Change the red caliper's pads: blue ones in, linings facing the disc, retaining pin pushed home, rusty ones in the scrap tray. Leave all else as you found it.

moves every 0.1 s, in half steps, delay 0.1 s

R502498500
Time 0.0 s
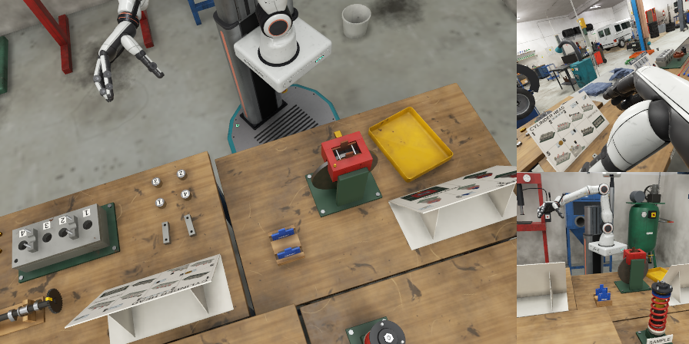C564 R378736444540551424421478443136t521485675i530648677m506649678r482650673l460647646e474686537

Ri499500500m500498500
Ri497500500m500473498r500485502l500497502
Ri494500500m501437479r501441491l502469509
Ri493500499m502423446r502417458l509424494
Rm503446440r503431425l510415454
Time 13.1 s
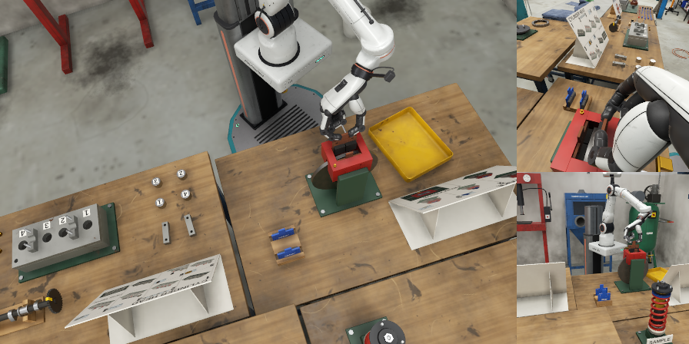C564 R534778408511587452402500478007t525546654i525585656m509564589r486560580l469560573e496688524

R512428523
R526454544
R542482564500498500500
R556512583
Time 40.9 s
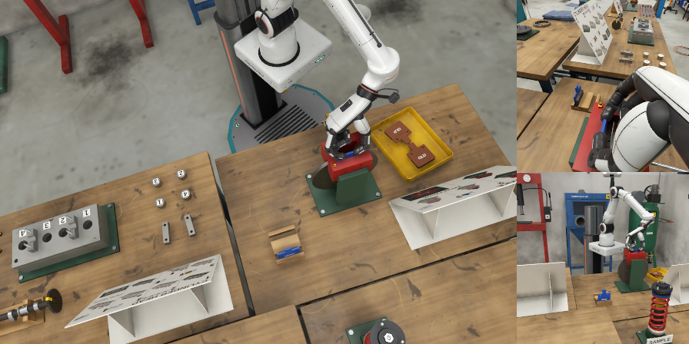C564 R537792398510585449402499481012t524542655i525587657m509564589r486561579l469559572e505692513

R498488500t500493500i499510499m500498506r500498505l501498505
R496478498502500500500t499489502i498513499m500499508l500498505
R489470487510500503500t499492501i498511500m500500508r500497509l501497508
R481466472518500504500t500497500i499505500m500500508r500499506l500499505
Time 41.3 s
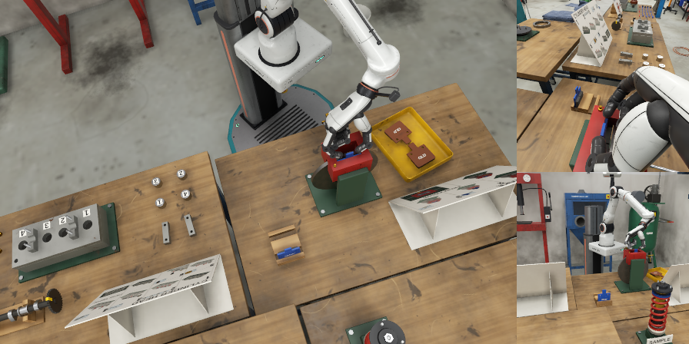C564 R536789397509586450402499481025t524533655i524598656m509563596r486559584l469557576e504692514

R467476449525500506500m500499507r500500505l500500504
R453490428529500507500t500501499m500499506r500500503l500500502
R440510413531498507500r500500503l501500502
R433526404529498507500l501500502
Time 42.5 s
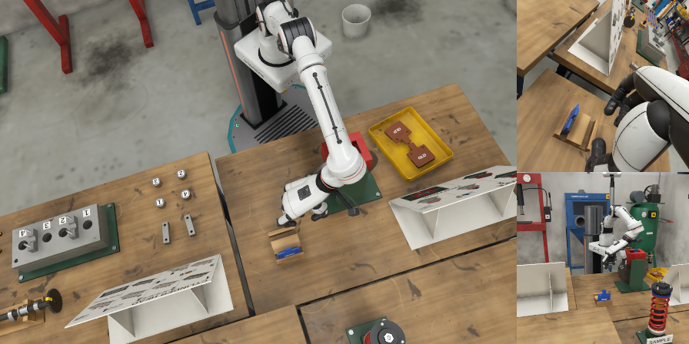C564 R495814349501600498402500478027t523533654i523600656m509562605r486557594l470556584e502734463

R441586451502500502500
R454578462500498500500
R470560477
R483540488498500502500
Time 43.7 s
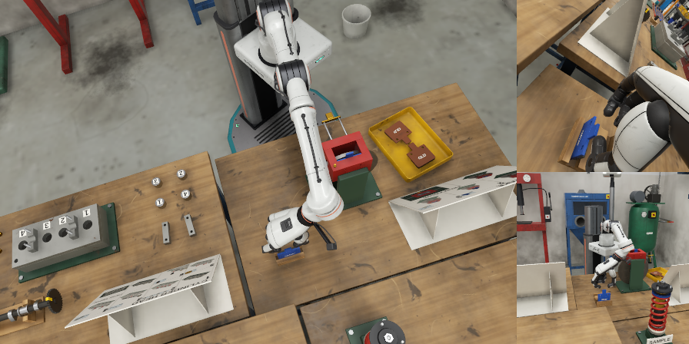C564 R483836339500600501402500478019t524539654i524596656m509562605r486557594l470556584e498759453

R498524502i500495500
R500520502t500501500i500495500
R500516502t500502500i500495500
R500512502t500503500i501495500
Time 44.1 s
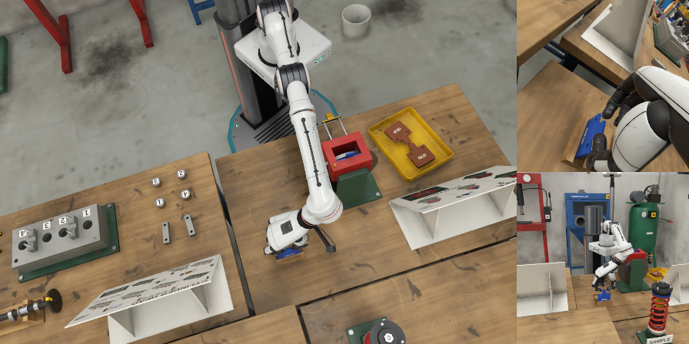C564 R483841339500600500402500478014t524541654i524591657m509562605r486557594l470556584e498761453

Rt500503500i501495500
Rt500503500i501495500
Rt500503500i500495500
Rt500499500i500499499
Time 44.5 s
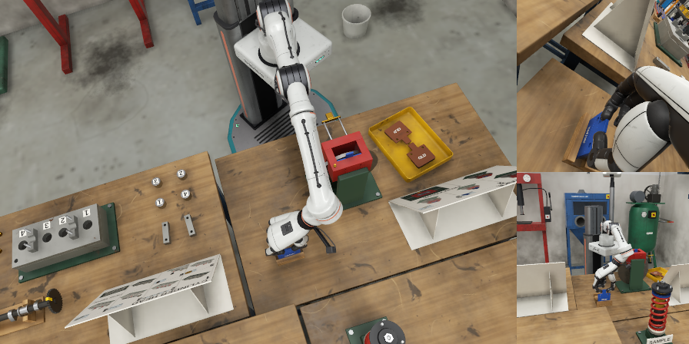C564 R483842339500600500402500478009t524544655i525586658m509562605r486557594l470556584e498762453

Rt501504498i501495497m500500498r500500498l500500498
R500498502t501510495i502489494m500499495r500500496l500500496
Rt501514494i502486493r500500496l501500496
Rm500500495r500500496l501501496
R500494504t502515495i503486494m500500495r500500496l501501496
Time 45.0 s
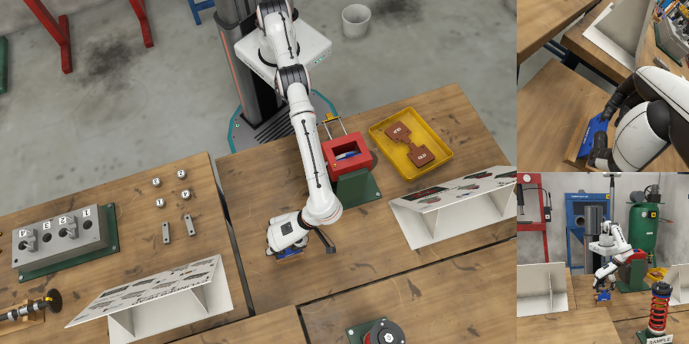C564 R483843339500600500402500478007t525544654i525584656m509561601r486557590l470556581e498762453

R500486504r500500496
R500476502m500500496r500501496l500501497
R500454502t501514494i502485492m500500496r500501496l500501497
R500432502500498498500
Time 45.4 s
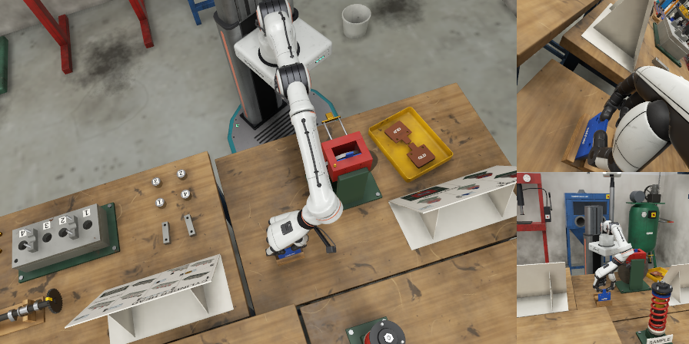C564 R483840339500600500402500478006t525545654i526584657m509561595r486557585l470557576e498760453

R502408502500490498500m500501496r499501497l500501497
R502398502500480500500
R508390499498466500500m500502498r499502498l500501498
R514394499498456500500
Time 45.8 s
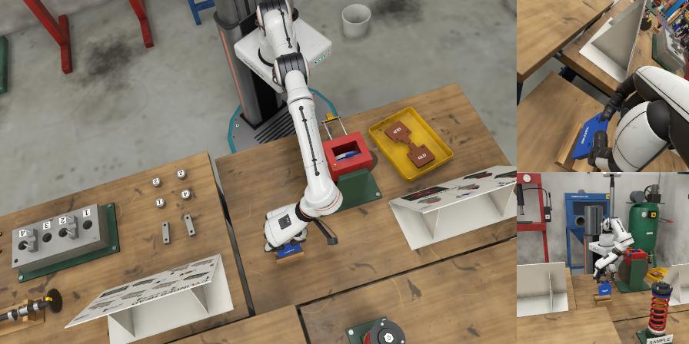C564 R483821338500600500405500467007t524545654i526584657m509562590r486558581l469559573e496742457

R522396500500448500500
R528404503500446500500m500501499r500502498
R535408509498444498500
R542410518498442498500
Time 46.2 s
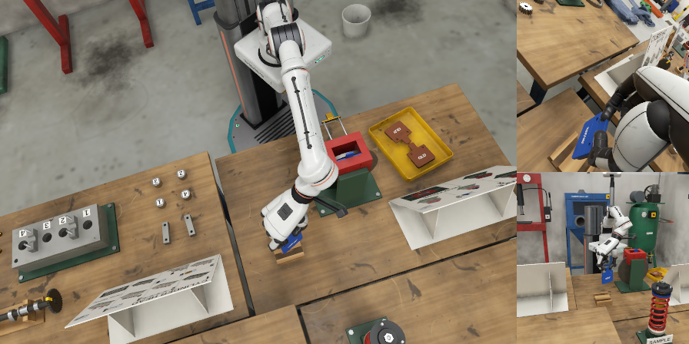C564 R488802338500600501422500437007t524545654i526584657m509564590r486560580l469559572e495727465

R545414530498442498500
R550418538498442496500
R553420549498442496500
R556422559500444496500
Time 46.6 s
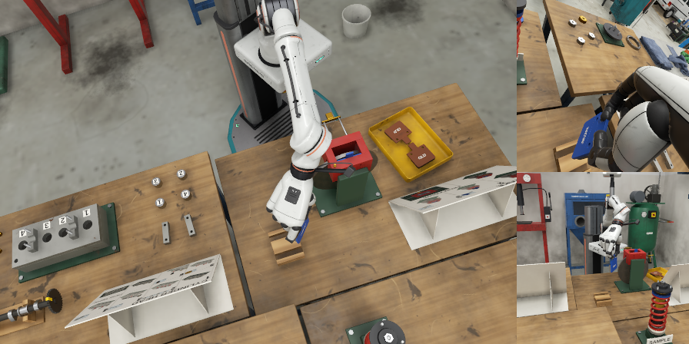C564 R498784343500600500457500410007t524545654i526584657m509564589r486561579l469559572e492711478

R561424569500442496500
R559430575500444496500
R560436583502444496500
R558442585504446496500
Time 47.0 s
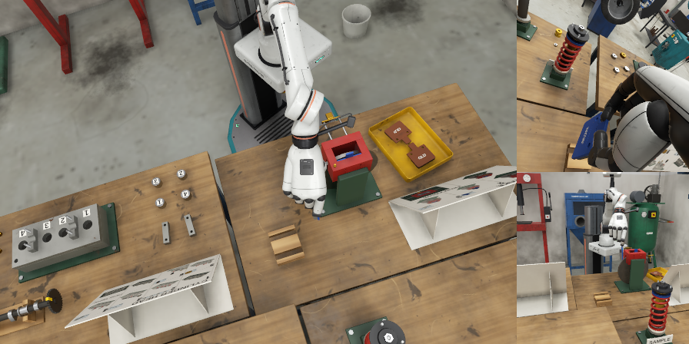C564 R510769357501600499499499400007t524545654i526584657m509564589r486561579l469559572e490699493

R556450589504444498500
R552458590504444498500
R548468588504444496500
R544474584504442496500
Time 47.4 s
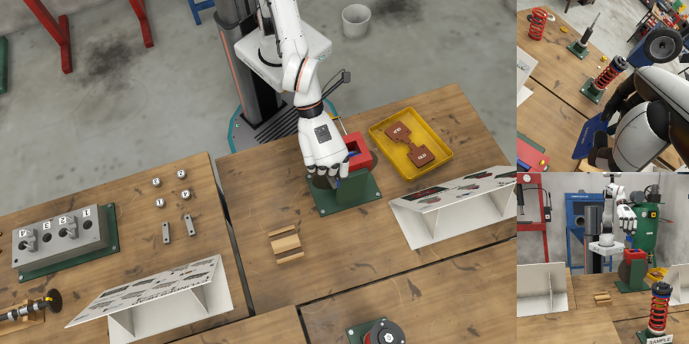C564 R522758375500600500539500408007t524545654i525584657m509564589r486561579l469559572e488692506

R540484581506440495500
R535494573506440497500
R528504564506440497500
R523512556506440497500
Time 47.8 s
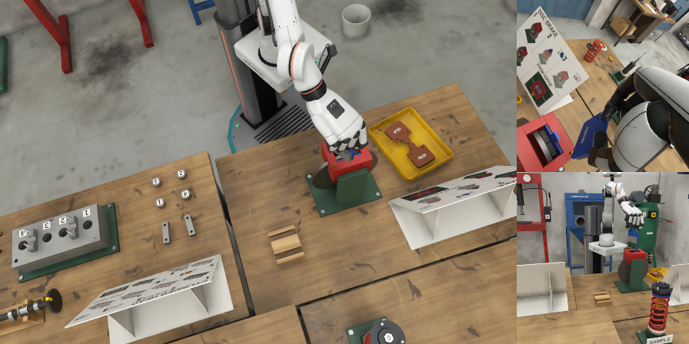C564 R531755394500600501578500437007t524545654i525584657m509564589r486561579l469559572e487690512

R516520547506442497500
R514526539506442497500
R509532529506442499500
R506538524506442499500
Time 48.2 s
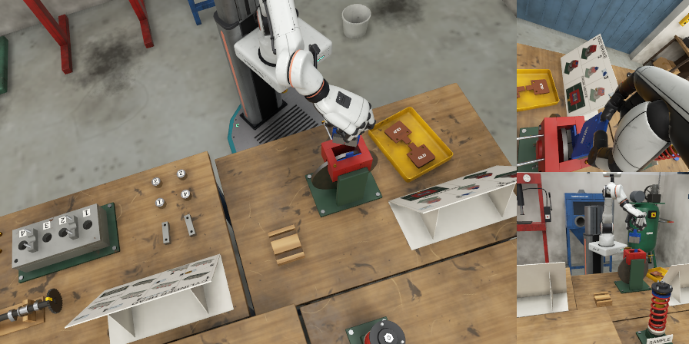C564 R535760403500600502597500477007t524545654i525584657m509564589r486561579l469559572e488692506

R505540516508446499500
R503536512506454499500
R503528508504466500500
R502516504504478502500
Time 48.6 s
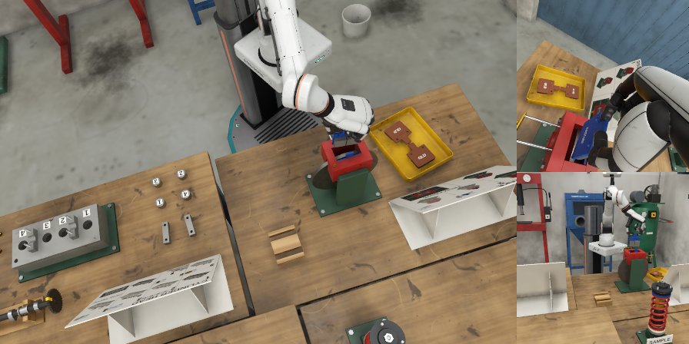C564 R536767406499600503599500512007t524545654i525584657m509564589r486561579l469559572e489696497

R500508504
R500502502
R500496502502500500500
R500496502
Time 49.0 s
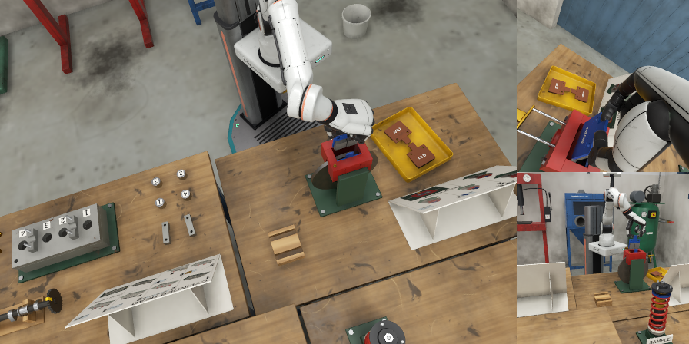C564 R536770406498600505598501521007t524545654i525584657m509564589r486561579l469559572e490699493

hold
hold
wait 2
R498498502
hold
